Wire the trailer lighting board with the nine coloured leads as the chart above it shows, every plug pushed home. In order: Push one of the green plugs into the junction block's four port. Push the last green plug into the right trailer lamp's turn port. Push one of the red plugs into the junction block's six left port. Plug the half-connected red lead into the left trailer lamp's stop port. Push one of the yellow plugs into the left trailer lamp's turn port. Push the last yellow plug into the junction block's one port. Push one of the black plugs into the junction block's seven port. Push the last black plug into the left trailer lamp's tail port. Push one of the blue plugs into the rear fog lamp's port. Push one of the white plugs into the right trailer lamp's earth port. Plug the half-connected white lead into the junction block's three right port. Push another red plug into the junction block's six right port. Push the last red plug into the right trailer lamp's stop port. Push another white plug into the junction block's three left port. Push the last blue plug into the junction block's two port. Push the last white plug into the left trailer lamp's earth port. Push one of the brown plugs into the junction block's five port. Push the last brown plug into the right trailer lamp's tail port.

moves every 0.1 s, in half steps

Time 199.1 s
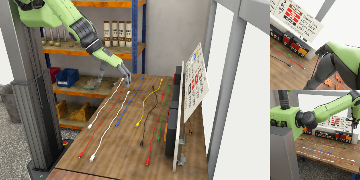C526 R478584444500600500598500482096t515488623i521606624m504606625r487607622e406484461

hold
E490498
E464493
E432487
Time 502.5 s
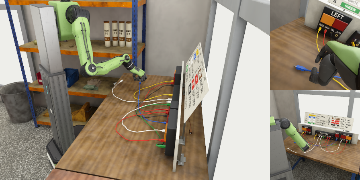C526 R509665626506597523598499478007t517531607i518563608m506543574r490540566e428619569

R497512508503488494500
hold
hold
hold
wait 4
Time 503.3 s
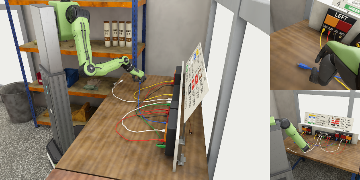C526 R509666627507597525599497483007t517531607i518563608m506543574r490540566e426619568

R503512505
R504526511502500502500
R503532515504500503500
R503530517504500503500
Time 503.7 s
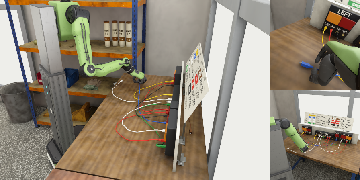C526 R510671629506596526599498483007t517531607i518563608m506543574r490540566e426621571

R502524511502500502500
R501518504
R498512500
hold
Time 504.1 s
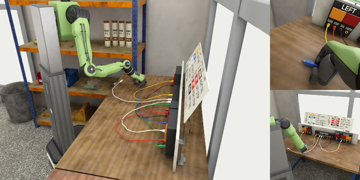C526 R510674630505596527599500484007t517531606i518563608m506543574r490540566e425622574

Rt500502500i500496500
Rt500503500i501495500
hold
Rt500503500
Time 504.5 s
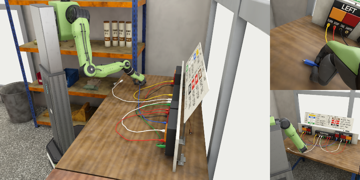C526 R510675631505596527599500484002t518534606i518559608m506543574r490540566e425622574

Rt500500499i500498499
R500502498t501505498i501494497m500500498r500500498
Rt501509495i502489494m500500497r500500497
Rt501510496i502490495m500500497
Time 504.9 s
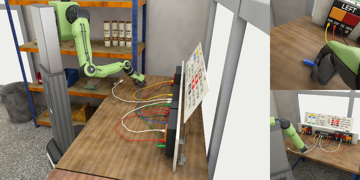C526 R510675630505596527599500484000t518538604i519554606m506543572r490540564e425622574

Rt500505498i500495498m500500497r500500497
R500500500500500500500t500502500i500497500m500500497r500500497
Rt500503499m500500497
Rm500500497r500500497
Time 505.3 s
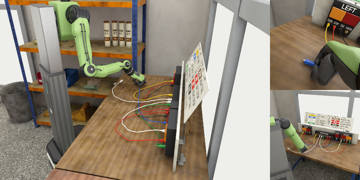C526 R510675630505596527599500484000t518537605i519554607m507543568r490540561e425622574

Rt500505498i501494498m500500497
Rt501507497i501493497m500500497r500501497
Rt501508496i501492496m500500497
Rt501510495i502491495m500501498r500501498
Rt501511495i502490495m500501498r500501499
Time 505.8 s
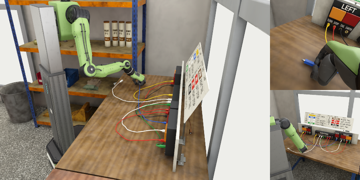C526 R510675630505596527599500484000t518538605i519553607m507544564r490541557e425622574

Rt501512494i502490494m500501499r500501499
Rm500501499r500501499
R500498500500502500500i502489494r500501499
R502482498502506502500
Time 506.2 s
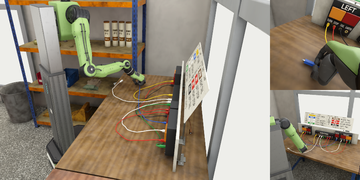C526 R510674630505596527598500483000t518538606i519553607m507545563r490542556e425622574

R506458491502514502500t501510495i501491495
R511436474499526504500t501506497i501494497r500501500
R517426452495536505500t500505498i500495498
R527434432491546506500t501506497i499494497
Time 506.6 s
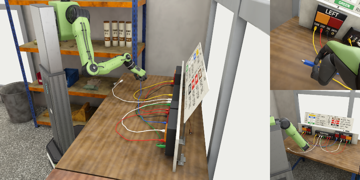C526 R512661623507597524593502462000t517538606i519554608m507545563r490543556e430619569

R534450417489552506500t501508496i501493496
R537464407487554504500t502509495i502491495
R540474402486554501500t502510494i502490494
R543484400486556501500t502512493i501489493
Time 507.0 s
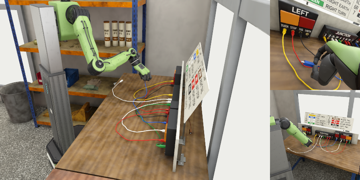C526 R521654603512599511571499429000t517538606i520553608m507545563r490543556e441613564

R543490400488558500500t502513493i500489493
R543496400488558498500
R541500400491558494500
R538504405493558493500
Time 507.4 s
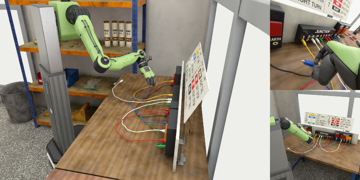C526 R530654582517599498534493406000t517538606i520553608m507545563r490544556e450608564

R537508411496558491500
R535514417498556489500
R534522427502556488500
R531530443504554487500
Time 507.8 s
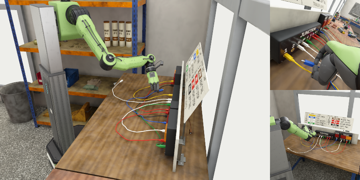C526 R538659565521597491492492401000t517538606i520553608m507545563r490544556e459606569

R526534456508550487500
R521530473508538489500
R514522488506526491500
R507512497503512494500
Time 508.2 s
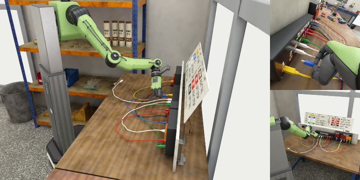C526 R542664560526596490467499406000t517538606i520553608m507545563r490544556e466604576

R500504500500504498500t502509495i501492495
R498500500t501506497i500495497
hold
Rt502506497i501494497
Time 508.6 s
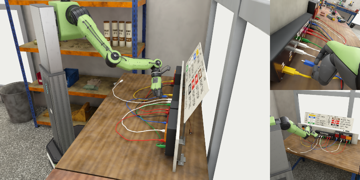C526 R542665560526596490467499406000t516538606i519553608m507545563r490544556e466604577

hold
hold
R500498500
hold
hold
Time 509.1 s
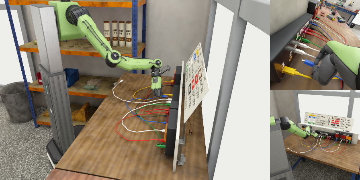C526 R542664560526596490467499406000t517538606i519553608m507545563r490544556e466604577

hold
R509500498502500502500
R517500495505500507500
R521498494506500511500
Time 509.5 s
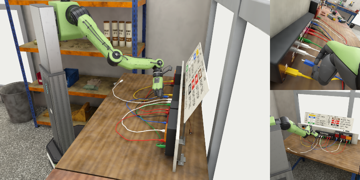C526 R544665560523597492467500406000t517538606i519553608m507545563r490544556e469603578

R521498494508500514500
R519498495510500514500
R514496499510500512500
R510496500507498507500
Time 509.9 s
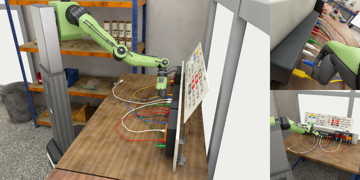C526 R548664559514599499467503406000t517538606i519553608m507545563r490544556e477597584

R506498499505498505500
R506500499
R508498499502500498500
R509500498502500498500
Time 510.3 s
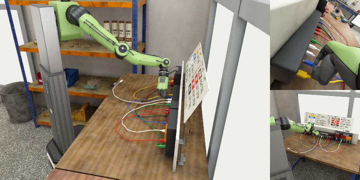C526 R549664559513599501467505406000t517538606i519553608m507545563r490544556e480594586

R509500498502500498500
R508498499502500498500
R509498498502500498500t502508496i502493496
R509500498t502509495i502492495
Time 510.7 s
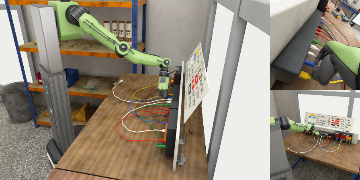C526 R550664559513599503467507406000t516538606i520553608m507545563r490544556e481593587

Rt503510494i502490494
Rt503511494i501489494
Rt503512493i501488493
Rt503513492
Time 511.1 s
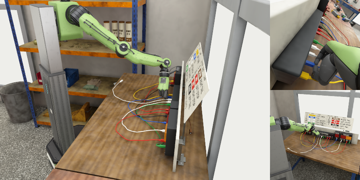C526 R550664559514599503467507406000t516538606i519553608m507545563r490544556e481592587

hold
Ri502488492
R508498499502500498500
R513498498504500499500
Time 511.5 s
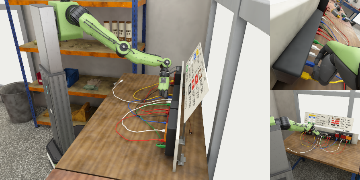C526 R550664559514599504467508406000t515538606i519553608m507545563r490544556e482592587

R514498499505498497500
R519498497505498497500
R521498498505498495500
R523498496505498495500
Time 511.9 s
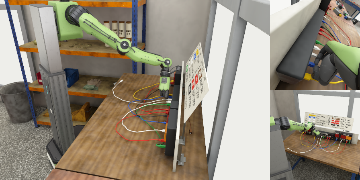C526 R552664558515599507467511406000t515538606i519553608m507545563r490544556e484589588

R519500497505498497500
R521498498505498495500
hold
hold
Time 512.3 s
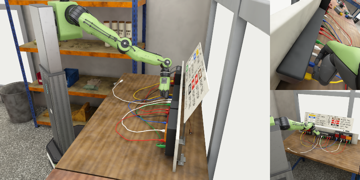C526 R552664559516598508467513406000t515538606i519553608m507545563r490544556e485587589

R513498496500498500500
R505500497497500504500
R500500498497500504500t504509495i502492495m500500502r500499502
R498500498497500504500t503502498i500501498m500499505r500497506
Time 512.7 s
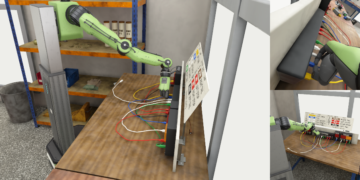C526 R552664559514599506467510406000t516538607i521553608m507545564r490543557e484589588

R498500498t502496500i499507500m500498509r500499507
Rt501496500i498508500m500499508r500498507
Rt501496500i498508501m500500506r500499505
hold
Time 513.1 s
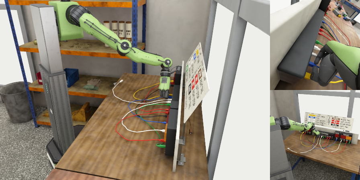C526 R552664559514599505467510406001t517534606i519557606m507543573r490540565e483590588

R499500496t500495500i497510501
R494496497498498502500t500497500i497510502
R490488500493496505500i498510502
R481482505489492506500i498505501
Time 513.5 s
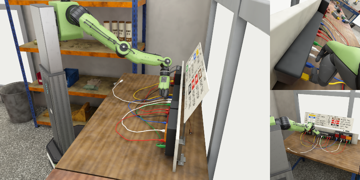C526 R550662558511599502469506405010t518531606i517568608m507544574r490540566e481592586

R470474511485490505500t500501500i500497500
R454474516483486505500i501495499
R443478520483484505500
R433488524485480505500
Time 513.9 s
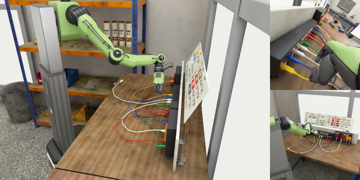C526 R540657561508599490479492403007t518532606i518564607m507544574r490540566e471601578

R421496530487478506500i500499500
R410504534489476504500
R404510535493476503500
R402518535497476504500
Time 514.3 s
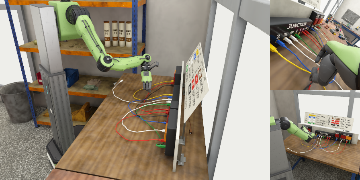C526 R521658568509598485497485401007t518532606i518563608m507544574r490540566e455607567

R404522535501478504500
R402526533505480505500
R405526531508484503500
R407524528510488502500
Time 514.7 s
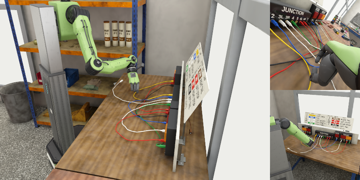C526 R501663575508599489511488401007t518532606i518563608m507544574r490540566e439610559

R416522525512492500500
R435520521513496498500
R456514516511500496500
R478508510
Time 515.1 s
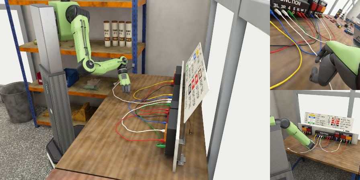C526 R488666578511599497513496401007t518532606i518563608m507544574r490540566e428610554

hold
hold
hold
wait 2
B499500502
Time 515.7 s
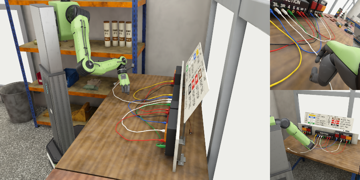C526 R488666579511599497513496401007t518532606i518563608m507544574r490540566e427610554

B496500510
B491500523
B486499538
B481499552
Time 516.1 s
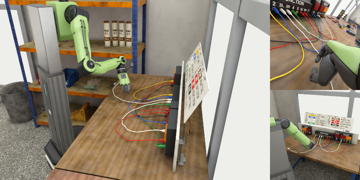C526 R488666583511599498519496402007t518532606i518563608m507544574r490540566e428610555

R500498502 B477499562
B474498573
B472497583
R501500503 B470497588
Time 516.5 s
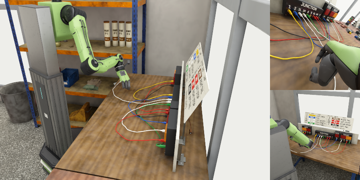C526 R486666598511599500537496407007t518532606i518563608m507544574r490540566e432610559

B468496590
B467496591
B467496590
B468496585
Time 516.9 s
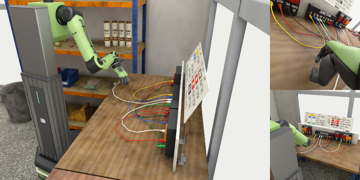C526 R481666617510599503558496419007t518532606i518563608m507544574r490540566e438610566

B469496581
B471496574
B474496565
B478497554
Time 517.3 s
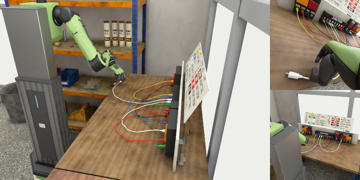C526 R472666632510599505574496433007t518532606i518563608m507544574r490540566e441610574

R502500499 B483497541
B487498530
R500502500 B492498518
hold
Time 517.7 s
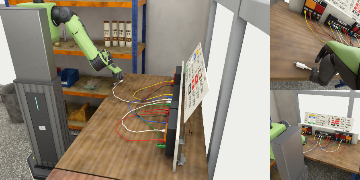C526 R468666637509599506579496439007t518532606i518563608m507544574r490540566e443610577

R499500498
hold
R500500500
hold
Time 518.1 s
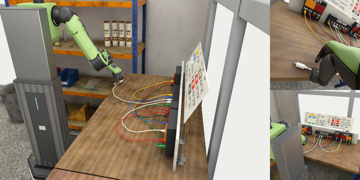C526 R469666636509599505579496439007t518532606i518563608m507544574r490540566e443610576

hold
R505512507501500502500 B500500500
R510524515501500504500
R511530519501500504500
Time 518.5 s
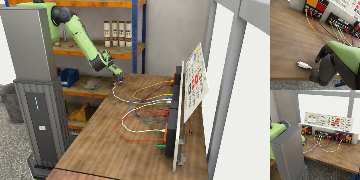C526 R470669638508600506579497439007t518532606i518563608m507544574r490540566e442611578

R511530519501498504500
R508528511502498503500
R502522503502500503500
hold
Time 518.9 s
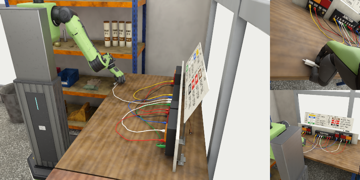C526 R471675640505600507579500439006t518532606i518563607m507544574r490540566e440613580

hold
R500502500t500503501i500497501
Rt500504501i500496501
Rt500504500
Rt500501499i500498499
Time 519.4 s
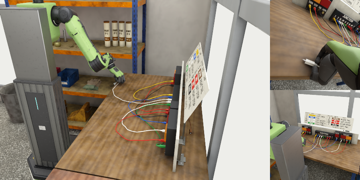C526 R471675640505600507579500439002t518535607i518560608m507544574r490540566e440613580

Rt501505497i501494497m500500498r500500498
Rt501510494i502490494m500500497r500500497
Rt501510495i502490495m500500497
Rt501507497i501494497m500500497r500500497
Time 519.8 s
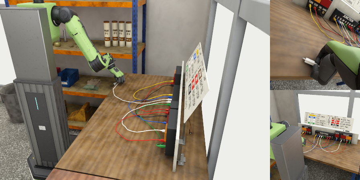C526 R471675640505600507579500439000t518539604i519556605m507544571r490540563e440613580

Rt500503500i500497500m500500497r500500497
Rt500502500i500498500m500500497
Ri500497499m500500497r500500497
Rt500505498i501495498m500500497
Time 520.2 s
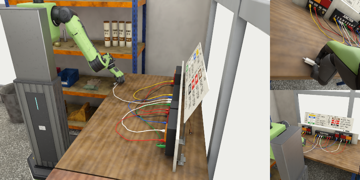C526 R471675640505600507579500439000t518539605i519556606m507544567r490540560e440613580

Rt500504499i501496499m500500497r500501497
R500502500m500500497
Rt501505498i501495498m500501498r500501498
Rt501506497i501494497r500501499
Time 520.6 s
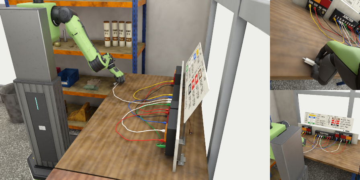C526 R471675640505600507579500439000t518539605i519556607m507544564r490541557e440613580

Rt501507496i501493496m500501499r500501499
Rt501508496i501492496r500501499
Rt501509495i501491495r500501499
R500490500499500498500t501511494i502490495
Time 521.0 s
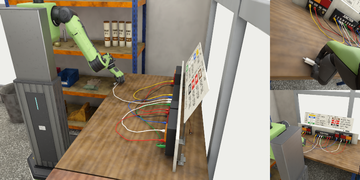C526 R471675640505600507579500439000t518539605i519555606m507545563r490543556e440613580

R501472502499498496500
R507448510500496493500t501509496i502492496
R513426518502494489500t501505498i500494498
R522420531505494487500t500504498i499495498
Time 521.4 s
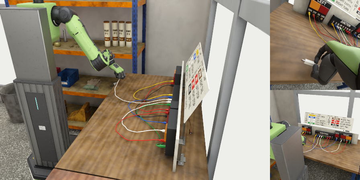C526 R473665642510599507581496441000t518540605i520556607m507545563r490543555e444610580

R533428543510496486500
R535448546511500488500
R531472541510504493500
R521490527508506497500
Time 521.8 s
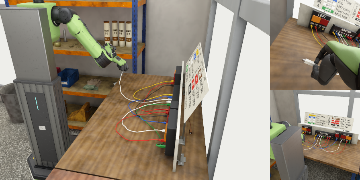C526 R480654652518597514580493441000t517539606i519556608m507545563r490543555e450608586

R509498513
hold
hold
hold
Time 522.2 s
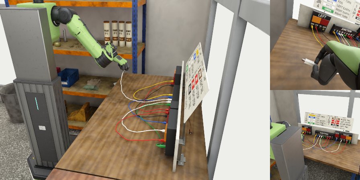C526 R481653653519597516579494440000t517539606i519556608m507545563r490543555e450608587

B500500496
B500500484
B500500467
R500500497 B500500451
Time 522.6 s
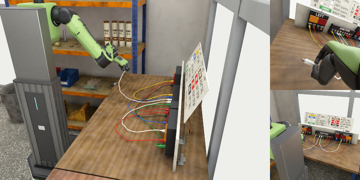C526 R483653648520597515577494436000t517539606i519556608m507545563r490543555e449608583

R501500494 B500500440
R500500497500500500500 B500500433
B500500430
B500500432
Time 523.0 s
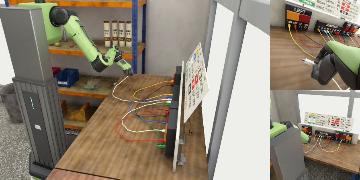C526 R491653621522597510563494423000t517539606i519556608m507545563r490543555e445608564

R499500499 B500500440
B500500452
B499500466
R501498503 B499500483
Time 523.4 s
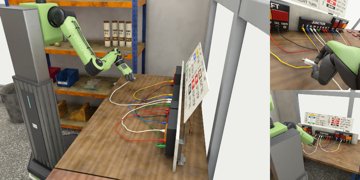C526 R493654600524597507551494414000t517539606i519556608m507545563r490543555e440608550

B504500491
R501498503 B516500485
B530499470
B543498457
